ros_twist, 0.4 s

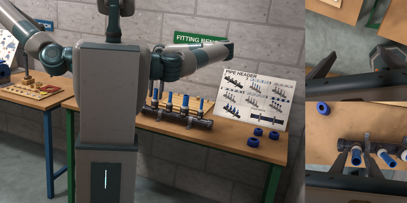R 439 -229 129, 0 0 -100, -52 -86 0, 50. L 569 448 179, 0 0 -100, 0 -100 0, 128. Base. Camera -1213 -61 717, 93 -9 -35, -6 -99 8

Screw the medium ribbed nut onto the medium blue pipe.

right_twist: {linear: {x: -0.011, y: -0.034, z: 0.168}, angular: {x: 0.00, y: -0.01, z: -0.15}}
right_gripper: {position: 0.050}
left_twist: {linear: {x: 0.000, y: 0.000, z: 0.000}, angular: {x: 0.00, y: 0.00, z: 0.00}}
left_gripper: {position: 0.128}
cmd_vel: {linear: {x: 0.000, y: 0.000}, angular: {z: 0.000}}
